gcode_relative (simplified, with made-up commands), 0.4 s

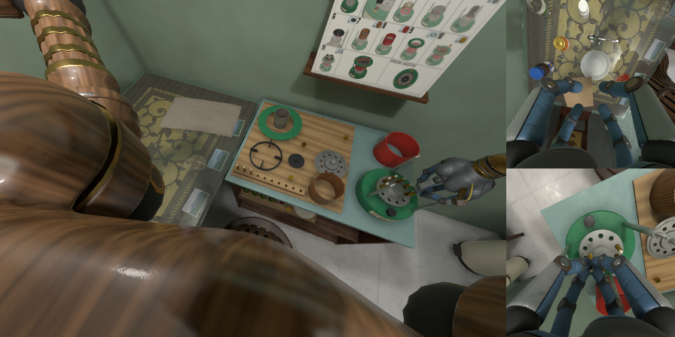R 498 -490 959, -1 1 -100, 91 42 0, 7, tips 0 -12 179, 14 0 178, 0 14 179, -13 0 179. L -8 732 1211, 0 0 -100, 88 -47 0, 50, tips 0 35 179, 35 0 178, 0 -35 178, -35 0 178. Base. Camera 90 23 1557, 39 16 -91, 37 -93 0

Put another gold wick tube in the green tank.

T1 G91 G1 X-2.8 Y-13.3 Z-39.5 A-0.1 B-0.1 C-2.8 S0.0
T1 M100 (thumb) 1.0 1.0 -0.1
T1 M100 (middle) 0.2 -1.2 0.0
T2 G91 G1 X0.3 Y-0.2 Z0.1 A0.0 B0.0 C0.0 S50.5
